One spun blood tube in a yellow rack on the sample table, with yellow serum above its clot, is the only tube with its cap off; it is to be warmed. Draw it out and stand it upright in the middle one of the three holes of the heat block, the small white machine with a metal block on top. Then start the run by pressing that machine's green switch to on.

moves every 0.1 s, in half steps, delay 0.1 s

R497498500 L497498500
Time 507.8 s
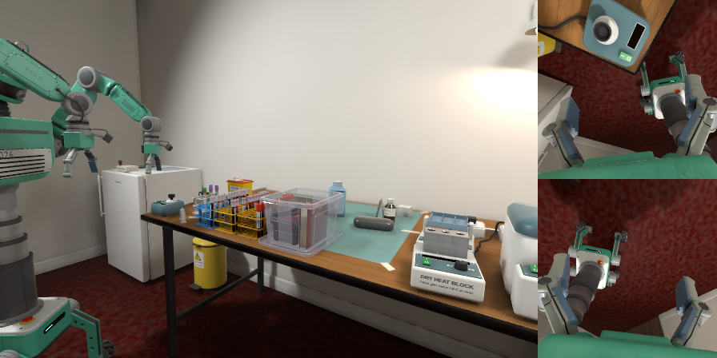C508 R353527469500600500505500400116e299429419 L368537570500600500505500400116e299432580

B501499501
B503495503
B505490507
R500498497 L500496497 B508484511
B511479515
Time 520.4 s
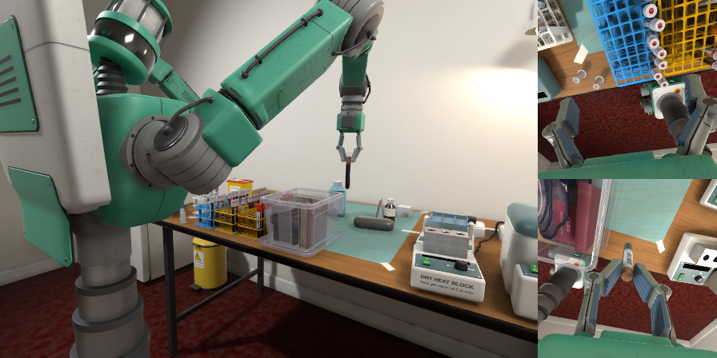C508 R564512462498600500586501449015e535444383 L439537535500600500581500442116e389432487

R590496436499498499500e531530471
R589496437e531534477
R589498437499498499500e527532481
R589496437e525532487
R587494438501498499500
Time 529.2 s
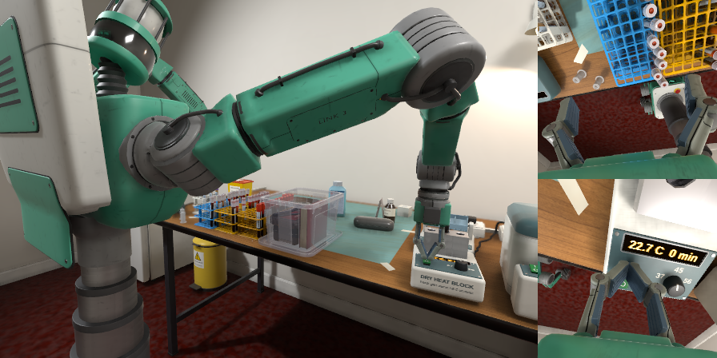C508 R597567411500600500588500453000e554471350 L439537535500600500581500442116e389432487

R494486497
R496472496
R497450497
R493432496500500500511
R489418488e486478474
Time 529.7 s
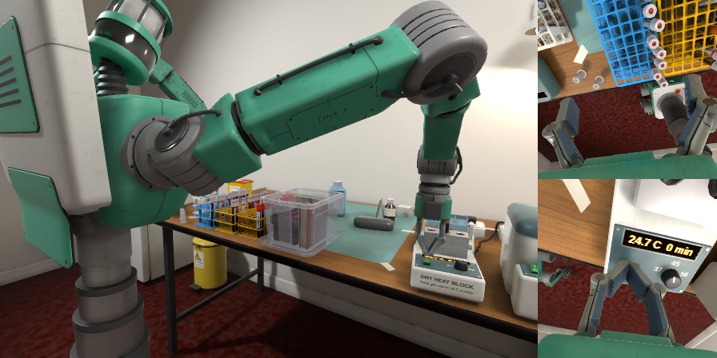C508 R597562410499600500588501452000e553468348 L439537535500600500581500442116e388432487

R484412475500500500540e481478461
R478416462e476478449
R470424452497500500540e473480443
R470434449497500500522
R472448456499498501516e474480463
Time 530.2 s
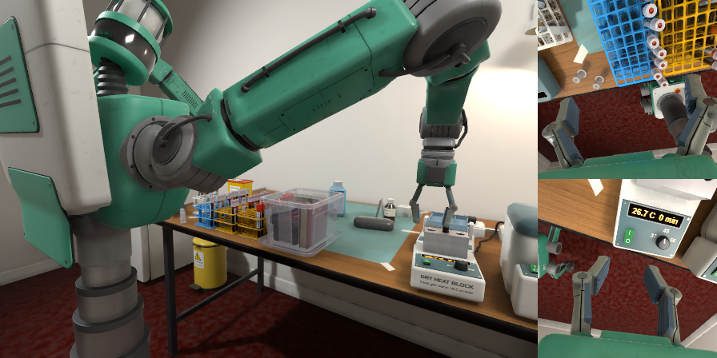C508 R592539402500600500588500453060e545461332 L439536535500600500581500442116e388432487

R477466472e457426521
R489476482e447396562
R494478489499502499500e462428552
R494486492e487474521
hold
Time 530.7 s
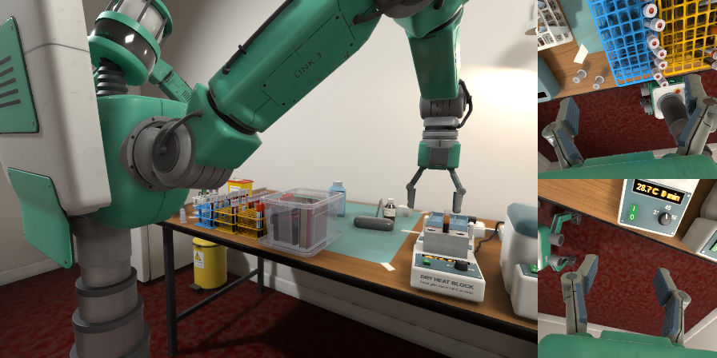C508 R588532396500600500588500453070e535444338 L439537535500600500581500442116e388432487

hold
hold
hold
hold
hold
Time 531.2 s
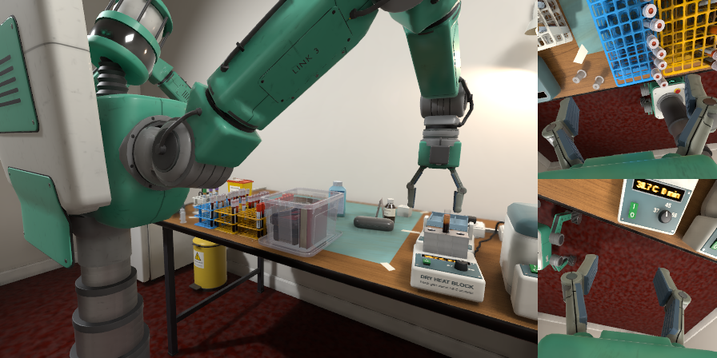C508 R589532395499600500588501453070e535444338 L439537535500600500581500442116e389432487

hold
hold
hold
hold
hold
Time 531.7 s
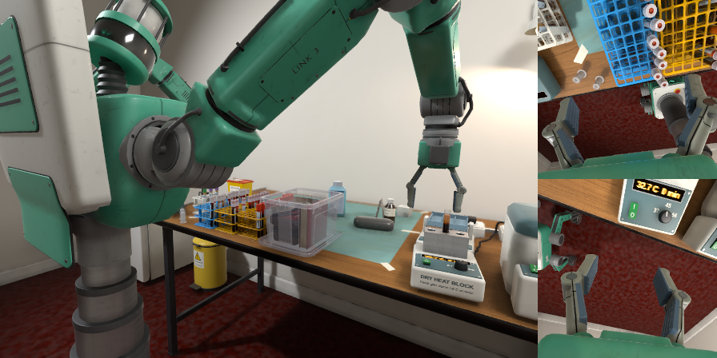C508 R589532395499600500588501453070e535444338 L439537535500600500581500442116e389432487

hold
hold
hold
hold
hold
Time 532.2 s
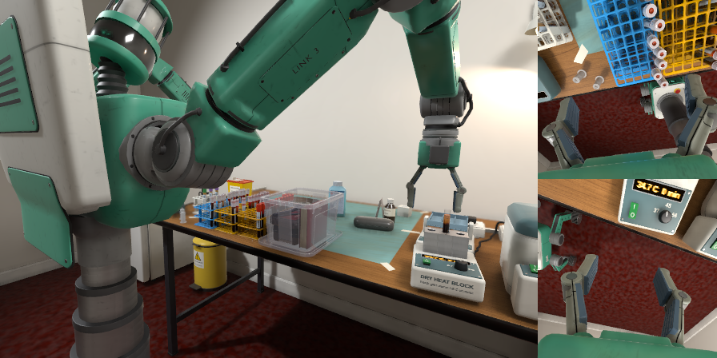C508 R588532395499600500588501453070e535444338 L439537535500600500581500442116e389432487

hold
hold
hold
hold
hold
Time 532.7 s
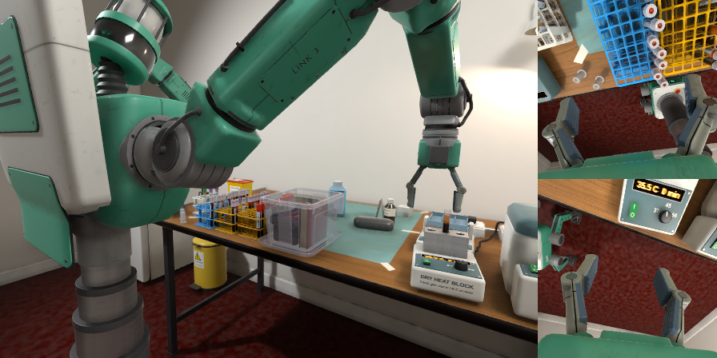C508 R588532395499600500588501453070e535444338 L439537535500600500581500442116e389432487

done
